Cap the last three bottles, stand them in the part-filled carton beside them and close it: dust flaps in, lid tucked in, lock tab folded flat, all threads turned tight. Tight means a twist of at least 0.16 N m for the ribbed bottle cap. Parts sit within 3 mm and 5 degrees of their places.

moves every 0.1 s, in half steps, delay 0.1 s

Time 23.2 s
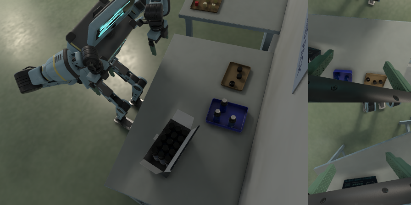C560 R400754418501600500551499586110e326714403 L470747465499600500551500586110e471722536

hold
B505502495
B517506483
B531511469
B543515458
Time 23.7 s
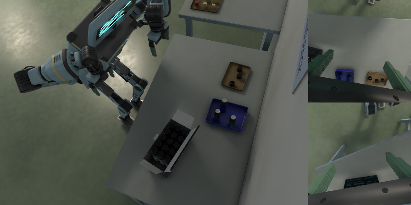C560 R400754417501600500554499584110e326714404 L471747461500600500554500584110e475722533

B547517454
B544516457
B534512466
B519507481
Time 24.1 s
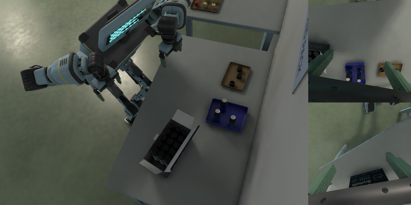C560 R408754408501600500564499577110e331714405 L485748442499600500564501577110e495722514

hold
hold
hold
hold
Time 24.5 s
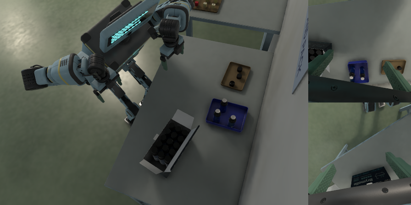C560 R408754406501600500566499575110e332714405 L485747439499600500566500575110e500722509

hold
hold
hold
R501512494 L512510505500484500460
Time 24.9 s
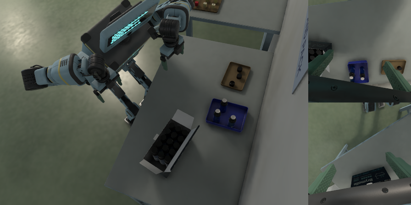C560 R408754406501600500566499575110e332714405 L485747440499600500566500575110e500722509

R503528484 L529522511500464500460
R505550472 L551538519500436500460
R505568464 L568550526500412500460e534508545
R506574460 L578558529500400500470e536508551
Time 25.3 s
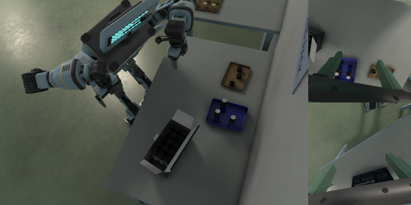C560 R409760403501600500566499575110e332716403 L491752442499600500543500590074e504723513

R506572460 L581560531500394500500e534512551
R505556468 L581564533500392500500e540528544
R504536480 L581564533500390500500e540534542
R503514492 L583562532500390500500e535532539
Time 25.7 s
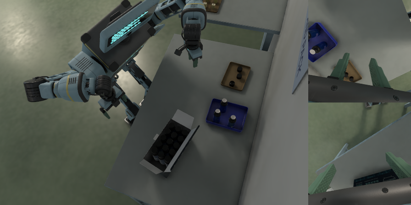C560 R410776394501600500566499575110e333722396 L511768450499600500456499590044e512727524

R500504498 L583562532500390498500e533536535
L581562531500392498500
L581564531500392500500
L583564534500390500500
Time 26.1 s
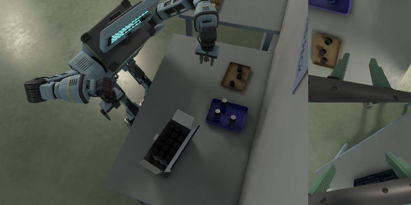C560 R410777394501600500566499575110e333723396 L529781457499600500404499528044e520734532

L583562534500390498500e524540524
L581562531500392498500e520538520
L581564531500390500500e515530515
L581562531498390498500e511522511
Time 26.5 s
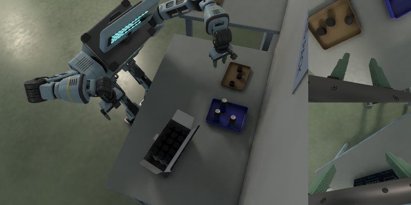C560 R410777394501600500566499575110e333723396 L547796464499600501415500448044e524742537

L581562531500392498500
L583562532500392500500
L581564531500392500500
L580560531498396498500
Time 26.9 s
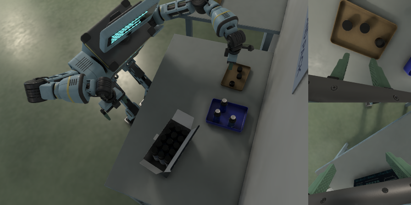C560 R410777394501600500566499575110e333723396 L566810472499600500482500402044e527748538

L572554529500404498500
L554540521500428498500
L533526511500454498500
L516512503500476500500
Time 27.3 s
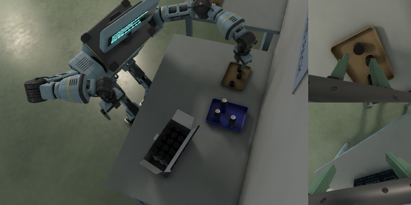C560 R410777394501600500566499575110e333723396 L579820477499600500540500408044e529756535

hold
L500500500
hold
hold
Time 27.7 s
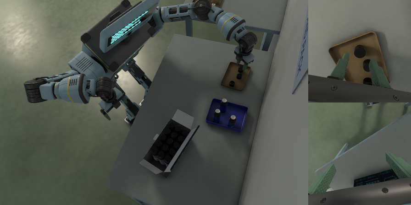C560 R410777394501600500566499575110e333723396 L581822478499600500549501413044e529757533

hold
L509500495
L515500491498500498500
L517500489
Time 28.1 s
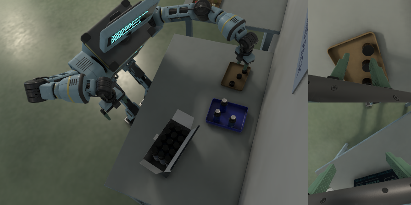C560 R410777394501600500566499575110e333723396 L582821477500600500549500413044e529758532

L517500489
hold
L504500498
hold
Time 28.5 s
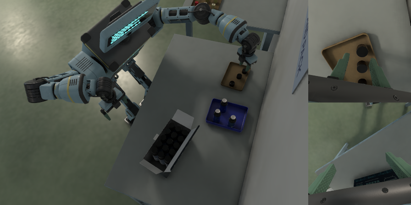C560 R410777394501600500566499575110e333723396 L584821475500600499549499413044e528760528

hold
L502508500
L504518498
L506528499502502500500
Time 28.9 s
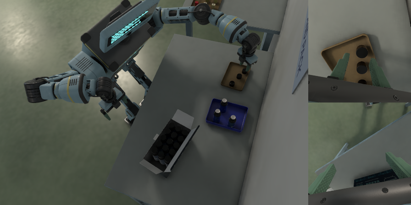C560 R410777394501600500566499575110e333723396 L585823475500600500549499413044e528760528

L508534499
L506536499
L502530498
L500522498
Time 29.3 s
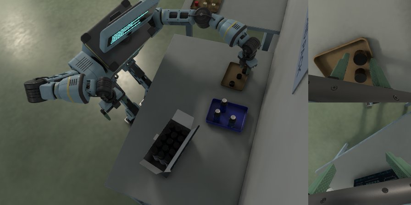C560 R410777394501600500566499575110e333723396 L586830475500600500548500413044e528765525

L500516500
L500516500500500502481
hold
hold
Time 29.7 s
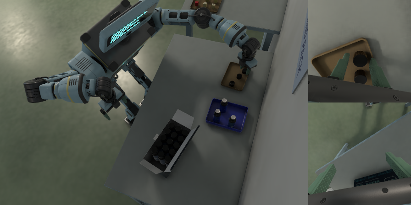C560 R410777394501600500566499575110e333723396 L586830475501600499549498413037e528766525

hold
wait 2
L498506504
L496498502
L496492502504498502500
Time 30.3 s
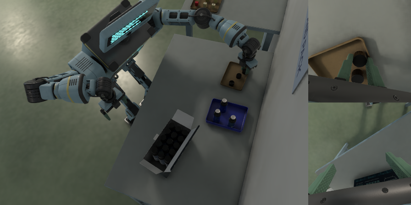C560 R410777394501600500566499575110e333723396 L587830474501600499548499413029e528766525

L496484504502498502515
L494470503
L493464505502500500500
L494468503502500500500
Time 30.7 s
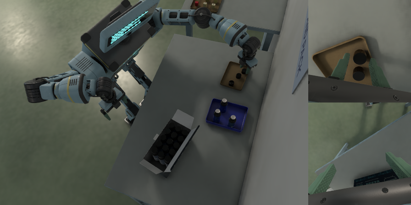C560 R410777394501600500566499575110e333723396 L586827475499600500549500413044e528764525

L494476501e496476504
L496488502e498484504
hold
hold
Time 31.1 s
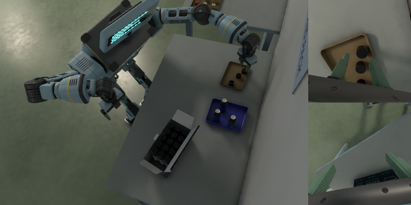C560 R410777394501600500566499575110e333723396 L584822475500600501549501413044e528759526

L502500500
hold
hold
L500502500500512500496
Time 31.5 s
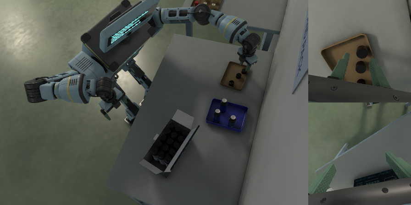C560 R410777394501600500566499575110e333723396 L585821475499600501549501413044e528759526

L502502498500530500500
L502502498500552500500
L502500496500570500500
L504500498498576500500
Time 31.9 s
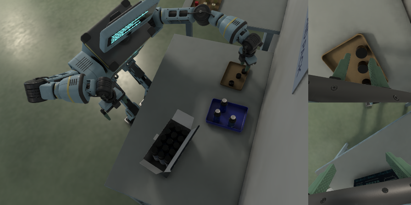C560 R410777394501600500566499575110e333723396 L585822475500600501529501404040e528760526

L504500498498574500500
L502500498500558500500
L502502498500540500500
L500502498500520500500
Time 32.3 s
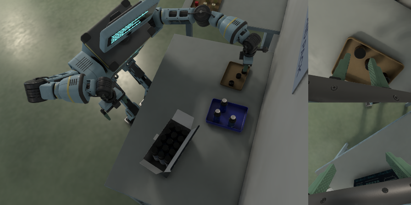C560 R410777394501600500566499575110e333723396 L586822475500600500477500403040e528762525

L500500500
hold
hold
L500508500500500500500
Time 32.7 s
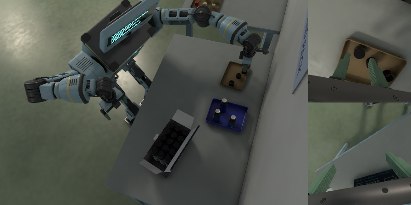C560 R410777394501600500566499575110e333723396 L586822475500600500468500405040e528762525

L502518502
L502528502
L500534500
L500534500
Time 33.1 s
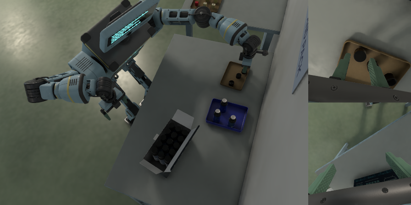C560 R410777394501600500566499575110e333723396 L586826475500600500468500405040e528764525

L500530500
L500520500
L500512500
L500506500
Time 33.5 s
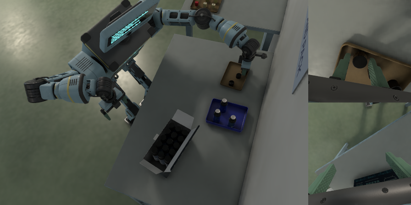C560 R410777394501600500566499575110e333723396 L586832475500600500468500405040e529767525

hold
hold
L500500500500500500486
hold
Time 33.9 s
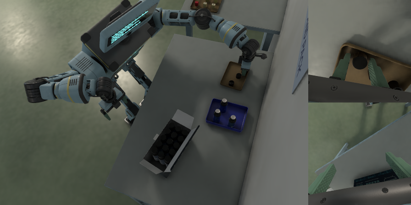C560 R410777394501600500566499575110e333723396 L586832475500600500468500405040e529767525

hold
hold
hold
L500500500500500500496
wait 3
R498500498500498498500
R496500496500496498500
R495500491500494496500e488506503
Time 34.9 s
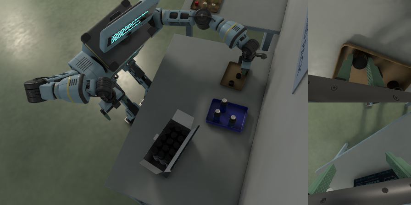C560 R410777394501600500566499575110e332723396 L586832475500600500468500405029e529767525

R493498489501492494500e482508504
R491498487501490492500e478512504
R489500483501486490500e474516504
R490500479501484488500e470520503
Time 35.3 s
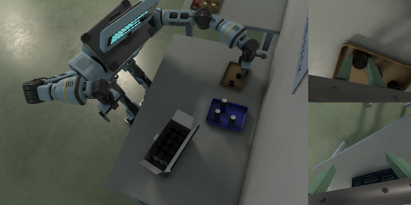C560 R409777391506600501561496579110e329725396 L586832475500600500468500405029e529767525

R488502479501482486500e466524503
R488502479501478484500e464530503
R488504477500474482500e464534503
R490506477498472480500e464538501
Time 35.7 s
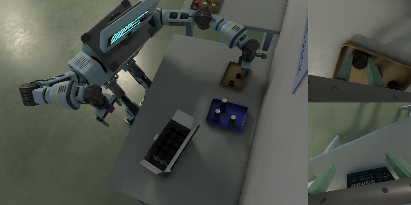C560 R406777387516599503548489587110e322731397 L586832475500600500468500405029e529767525

R492508477496470480500e464544499
R494512477496466478500e466548497 L500500500
R498514480494464475500e470552495
R504514482490460475500e474554494
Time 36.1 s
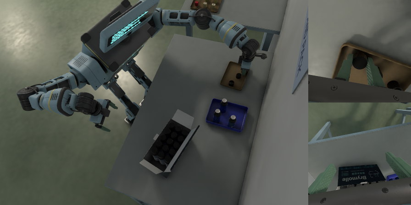C560 R404779382529596506528486595110e314740396 L586832475500600500468500405029e529767525

R509516485488458475500e481560488
R517518487486456473500e487560487
R525518492485452470500
R530518497481448470500
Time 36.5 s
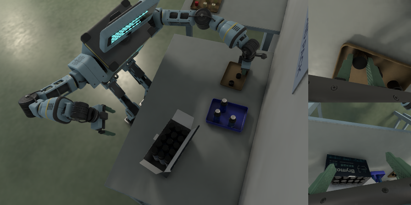C560 R406783378547588512490492599110e309753394 L586832475500600500468500405029e529767525

R538516501479448470500e510558477
R546514506475448470500e519560472
R553512511473446469500e527554470
R557510517468444471500
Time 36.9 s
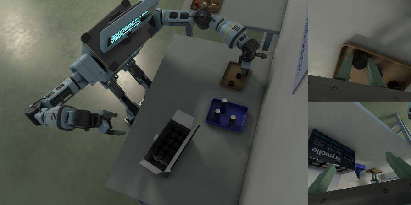C560 R414786378560578519453515587110e311767389 L586832475500600500468500405029e529767525

R560508522466444471500e539540469 Le502500500
R564504528465444469500e543530470 Le502500500
R563502532463444471500e545522470
R563498536462446472500e551512468
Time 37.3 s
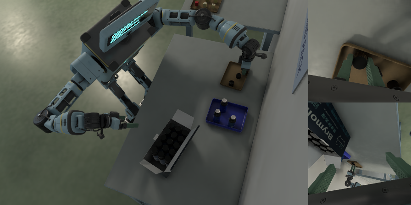C560 R426788382566570527431542558110e320776382 L586832475500600500468500405029e529767525

R563496538460448472500e551506472
R559496539460448474500e557502473
R557496541460450474500e552492477
R553496541460452476500e554488479
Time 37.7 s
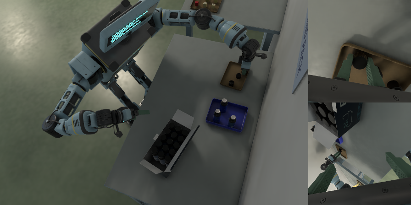C560 R440787390567565535428569511110e332778375 L586832475500600500468500405029e529767525

R547494540460454478500e548480482
R543496540460456480500e548478484
R537496537462460480500e543474490 Le498494500
R533498533465462483500e539474491
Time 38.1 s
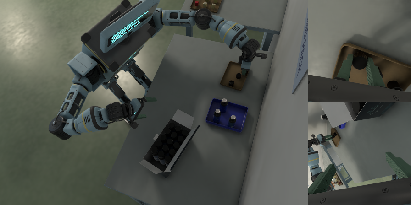C560 R451786399565565539445576464110e343774371 L586832475500600500468500405029e529768526

R530498529467464485500e537470493
R526502526469468487500e535474495 L500504500500500500500
R522500524473472488500e528474499 Le500498502
R516502520477476490500e522474500
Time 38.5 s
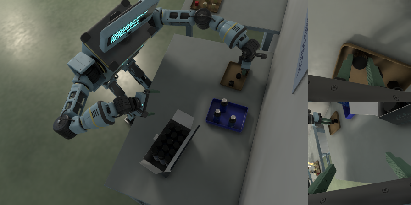C560 R459786407562568539472565430110e352768370 L586832475500600500468500405029e528766525

R513500515479480492500e518480500
R513498513482484494500e516482499
R509502509486488497500e516484501
R505502507490490497500e510490501
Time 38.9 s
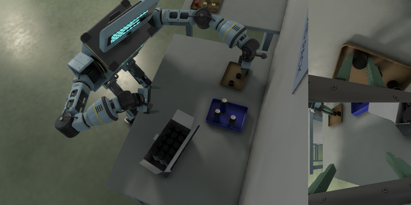C560 R462786411560571537488554417110e356763370 L586832475500600500468500405029e528766525

R502500504494494497500
L500500500
hold
R500500500500500500500
